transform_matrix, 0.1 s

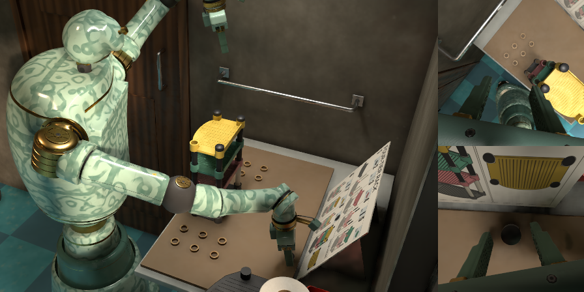R 670 -155 38, 20 -1 -98, -2 -100 0, 52. L 422 287 479, 21 4 -98, 19 -98 0, 52. Base. Camera 552 -1130 1114, -8 81 -59, 99 11 2
right matrix: 0.979 -0.025 0.201 0.670 -0.023 -1.000 -0.010 -0.155 0.202 0.005 -0.979 0.038; gripper: 0.052
left matrix: 0.958 0.188 0.215 0.422 0.184 -0.982 0.036 0.287 0.218 0.005 -0.976 0.479; gripper: 0.052
base: 0.000 0.000 0.000

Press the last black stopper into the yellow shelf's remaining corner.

right matrix: 0.979 -0.025 0.202 0.670 -0.023 -1.000 -0.010 -0.155 0.202 0.005 -0.979 0.039; gripper: 0.012
left matrix: 0.959 0.188 0.214 0.423 0.184 -0.982 0.036 0.288 0.217 0.005 -0.976 0.479
